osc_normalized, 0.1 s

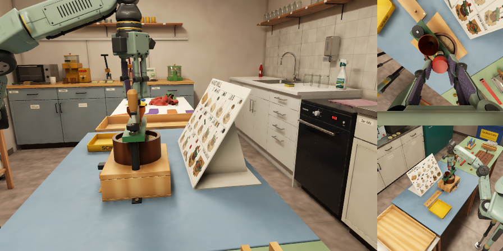R 702 -307 258, 0 0 -100, 64 -77 0, 36. Base. Camera 661 -1011 337, 25 94 -25, 96 -27 -1

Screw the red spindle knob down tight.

[0.000, 0.000, 0.000, 0.000, 0.000, -0.363, 0.53, 0.000, 0.000, 0.000]
